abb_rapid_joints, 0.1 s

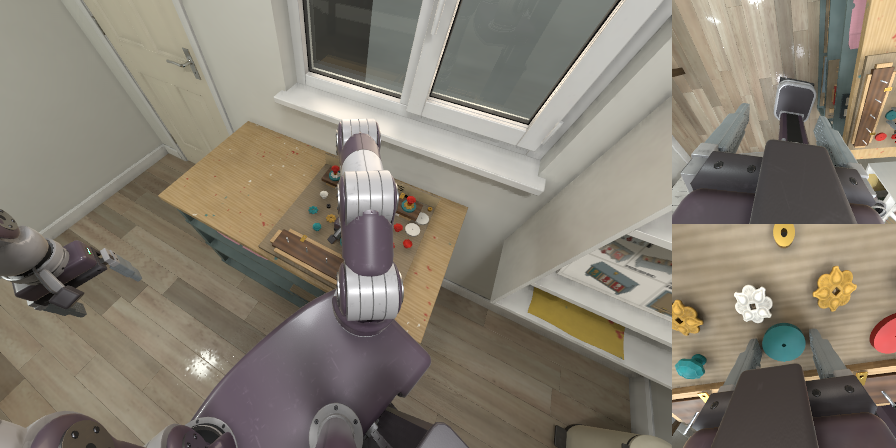R joints 40 53 29 98 -9 0 40, 307 -399 33, 0 0 -100, -95 -31 0, 70. L joints -2 15 -1 111 0 55 2, 415 177 395, 0 0 -100, 0 -100 0, 94. Torso joints 803. Base. Head -43 57. Camera -7 -48 885, 40 -37 -84, -68 -73 0
T_ROB_R: MoveAbsJ [40.4,53.5,28.5,98.4,-8.7,-0.5,40.1], vmax, fine, tool0;
T_ROB_R: g_MoveTo 70.0;
T_ROB_L: MoveAbsJ [-1.9,15.0,-1.4,111.4,0.0,55.1,1.9], vmax, fine, tool0;
T_ROB_L: g_MoveTo 94.0;
Set_torso [802.6];
Set_base [0.0,0.0,0.0];
Set_head [-42.7,57.3];

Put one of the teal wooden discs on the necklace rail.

T_ROB_R: MoveAbsJ [40.4,53.4,28.7,98.2,-8.5,-0.4,40.2], vmax, fine, tool0;
